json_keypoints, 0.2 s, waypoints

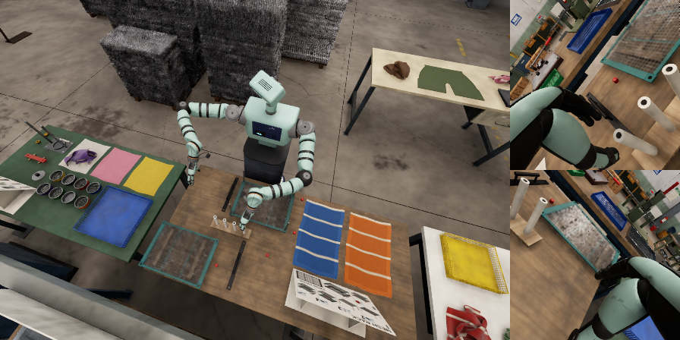R 477 -334 1016, 0 0 -100, 100 0 0, 81, tips 13 -10 103, 18 89 104, 3 90 105. L 640 48 988, -1 0 -100, -99 15 1, 41, tips 13 -14 104, 18 -67 106, 4 -69 105. Base. Camera 976 190 2125, -51 -15 -85, -31 95 2
{"right": {"points": [477.4, -333.7, 1135.9, 426.8, -333.5, 1016.0, 527.4, -333.6, 1015.8], "thumb": [12.6, -10.3, 103.3], "index": [17.8, 89.0, 104.3], "middle": [3.4, 89.6, 105.3]}, "left": {"points": [641.1, 47.1, 1107.9, 610.4, 52.2, 988.1, 670.4, 43.1, 987.7], "thumb": [13.1, -14.3, 104.4], "index": [17.7, -66.6, 105.5], "middle": [3.6, -68.7, 105.1]}, "base": [0.0, 0.0, 0.000]}

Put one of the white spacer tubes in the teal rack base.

{"right": {"points": [477.4, -333.3, 1136.0, 426.8, -333.2, 1016.1, 527.4, -333.2, 1015.9]}, "left": {"points": [646.7, 42.9, 1080.1, 613.8, 47.9, 960.1, 679.1, 37.3, 960.0], "thumb": [12.4, -9.8, 104.0], "index": [17.7, -68.5, 105.2], "middle": [3.6, -68.7, 105.8]}, "base": [-0.1, 0.1, 0.000]}
